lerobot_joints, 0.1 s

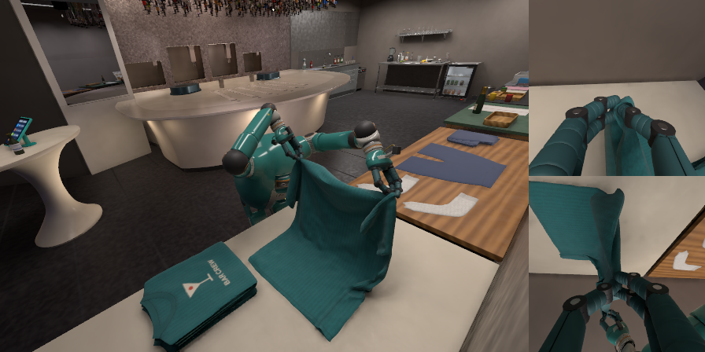R joints 139 61 -35 132 107 -114 1, 347 -92 360, 62 17 -77, -27 96 0, 0, tips 0 -3 145, 12 4 147, -12 2 147. L joints 134 34 -59 57 -114 72 -39, 737 -48 359, 73 -29 -62, -18 -96 24, 0, tips 0 8 146, 12 -3 147, -12 -5 147. Torso joints 362. Base. Camera 1049 -697 788, -75 46 -48, 55 83 -6
{"right_j1.pos": 139.0, "right_j2.pos": 61.2, "right_j3.pos": -34.5, "right_j4.pos": 131.9, "right_j5.pos": 107.1, "right_j6.pos": -113.6, "right_j7.pos": 0.7, "right_grip.pos": 0, "right_thumb_x.pos": 0.0, "right_thumb_y.pos": -2.9, "right_thumb_z.pos": 145.2, "right_index_x.pos": 11.5, "right_index_y.pos": 4.2, "right_index_z.pos": 147.2, "right_middle_x.pos": -11.5, "right_middle_y.pos": 2.4, "right_middle_z.pos": 146.6, "left_j1.pos": 133.6, "left_j2.pos": 33.6, "left_j3.pos": -59.4, "left_j4.pos": 57.5, "left_j5.pos": -113.6, "left_j6.pos": 72.0, "left_j7.pos": -38.8, "left_grip.pos": 0, "left_thumb_x.pos": 0.0, "left_thumb_y.pos": 7.8, "left_thumb_z.pos": 145.7, "left_index_x.pos": 11.5, "left_index_y.pos": -3.4, "left_index_z.pos": 147.2, "left_middle_x.pos": -11.5, "left_middle_y.pos": -5.2, "left_middle_z.pos": 146.6, "t1.pos": 362.2, "forward.pos": 0.0, "left.pos": 0.0, "turn_left.pos": 0.0}

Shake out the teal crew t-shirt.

{"right_j1.pos": 139.1, "right_j2.pos": 61.8, "right_j3.pos": -34.5, "right_j4.pos": 132.1, "right_j5.pos": 107.6, "right_j6.pos": -114.0, "right_j7.pos": 1.4, "right_grip.pos": 0, "right_thumb_x.pos": 0.0, "right_thumb_y.pos": 23.8, "right_thumb_z.pos": 127.6, "right_index_x.pos": 11.5, "right_index_y.pos": -18.5, "right_index_z.pos": 134.4, "right_middle_x.pos": -11.5, "right_middle_y.pos": -18.8, "right_middle_z.pos": 134.3, "left_j1.pos": 134.0, "left_j2.pos": 32.1, "left_j3.pos": -59.5, "left_j4.pos": 55.7, "left_j5.pos": -113.4, "left_j6.pos": 71.4, "left_j7.pos": -39.7, "left_grip.pos": 0, "left_thumb_x.pos": 0.0, "left_thumb_y.pos": -20.2, "left_thumb_z.pos": 128.6, "left_index_x.pos": 11.5, "left_index_y.pos": 19.7, "left_index_z.pos": 133.7, "left_middle_x.pos": -11.5, "left_middle_y.pos": 16.0, "left_middle_z.pos": 134.5, "t1.pos": 362.2, "forward.pos": -1.0, "left.pos": 0.7, "turn_left.pos": 0.7}
